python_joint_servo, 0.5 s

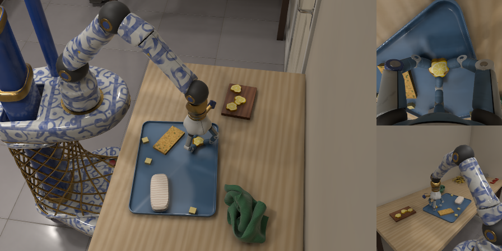R joints 22 33 -9 97 6 51 32, 487 -234 5, 1 0 -100, 41 -91 0, 34, tips 0 -25 133, 22 12 133, -22 12 133. Torso joints 468. Base. Camera 466 -1212 1274, -1 64 -77, 100 -3 -3
arm.servo_j([0.391, 0.573, -0.150, 1.686, 0.111, 0.886, 0.562])
arm.gripper.move(0.034)
arm.move_thumb(0.000, -0.025, 0.133)
arm.move_index(0.022, 0.012, 0.133)
arm.move_middle(-0.022, 0.012, 0.133)
torso.move(0.468)
base.move(0.000, 0.000, 0.000)

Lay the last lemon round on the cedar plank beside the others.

arm.servo_j([0.391, 0.579, -0.150, 1.686, 0.112, 0.881, 0.562])
arm.gripper.move(0.046)
arm.move_thumb(0.000, -0.031, 0.133)
arm.move_index(0.026, 0.015, 0.133)
arm.move_middle(-0.026, 0.016, 0.133)
